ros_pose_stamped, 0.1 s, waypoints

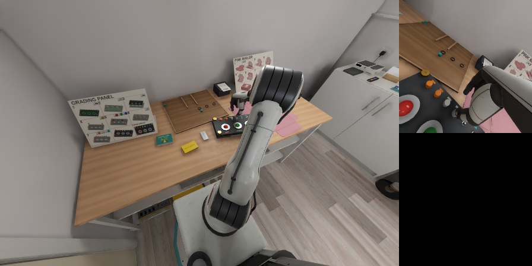R 575 -401 77, -1 1 -100, 100 1 -1, 26, tips 22 32 177, 21 99 178, 9 61 105, -14 57 94, -30 56 84. Base. Camera 10 125 732, 58 -25 -78, -40 -92 0
pose: {position: {x: 0.5745, y: -0.4005, z: 0.0773}, orientation: {x: -0.704, y: -0.710, z: 0.001, w: 0.007}}
gripper: {position: 0.0262}
thumb: {thumb_x: 0.0220, thumb_y: 0.0324, thumb_z: 0.1770}
index: {index_x: 0.0213, index_y: 0.0986, index_z: 0.1784}
middle: {middle_x: 0.0088, middle_y: 0.0612, middle_z: 0.1047}
ring: {ring_x: -0.0138, ring_y: 0.0571, ring_z: 0.0939}
little: {little_x: -0.0300, little_y: 0.0556, little_z: 0.0844}
base: {forward: 0.0000, left: 0.0000, turn_left: 0.000}

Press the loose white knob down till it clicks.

pose: {position: {x: 0.5740, y: -0.3993, z: 0.0602}, orientation: {x: -0.704, y: -0.711, z: -0.003, w: 0.004}}
gripper: {position: 0.0114}
thumb: {thumb_x: 0.0211, thumb_y: 0.0354, thumb_z: 0.1762}
index: {index_x: 0.0210, index_y: 0.0978, index_z: 0.1783}
middle: {middle_x: 0.0083, middle_y: 0.0620, middle_z: 0.1048}
ring: {ring_x: -0.0138, ring_y: 0.0572, ring_z: 0.0939}
little: {little_x: -0.0297, little_y: 0.0555, little_z: 0.0845}
base: {forward: 0.0001, left: 0.0000, turn_left: 0.001}
